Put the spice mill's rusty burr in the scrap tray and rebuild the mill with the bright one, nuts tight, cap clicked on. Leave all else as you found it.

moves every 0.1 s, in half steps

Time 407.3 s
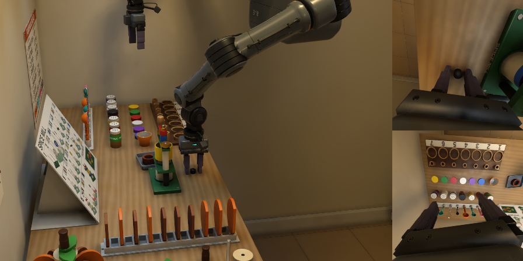C524 R441638770500600500542500409094e498528798 L500721654500600500402500481035e522603603

hold
hold
hold
hold
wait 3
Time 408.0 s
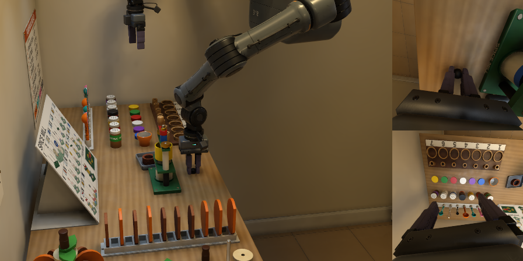C524 R441638769500600500542500409094e498528798 L499721654500600500402500481019e522603603

L500486500
L500468500
L499440498
L500418500
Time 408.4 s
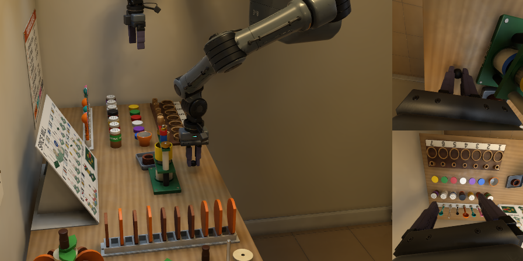C524 R441638770500600500542500409094e498528798 L499713654500600500402500481019e521598600

L499404498
L500400500e489436476
L498398497e490432477
L495398496e492432481
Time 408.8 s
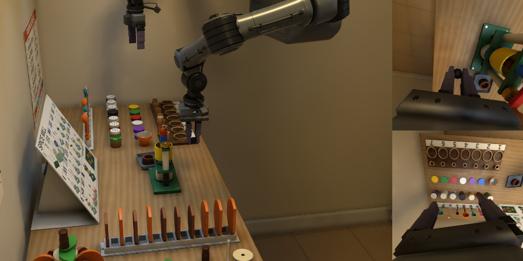C524 R441638770500600500542500409094e498529798 L499688654499600500402499481019e519585593

L488400491
L479402486
L464408477
L453418468
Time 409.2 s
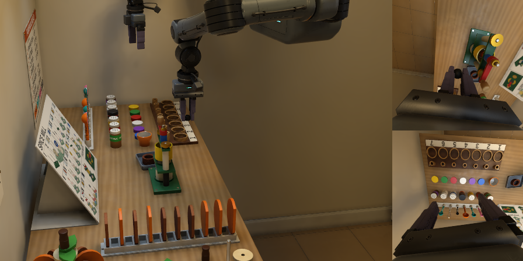C524 R441638769500600500542500409094e498529798 L493667650500600500402500481019e519571589

L438438459e506438488
L429458454e503440498
L434480458e499468506
L449502467e498494504
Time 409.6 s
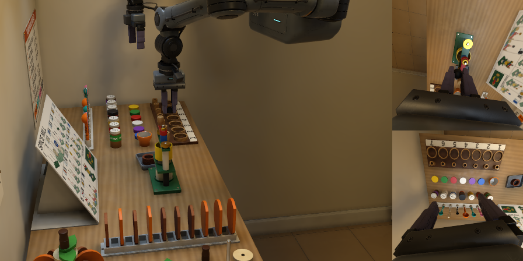C524 R441638769500600500542500409094e498528798 L479659641500600500402500481019e520560588

L468526479e496512505
L483540488
L492532496
L499518498
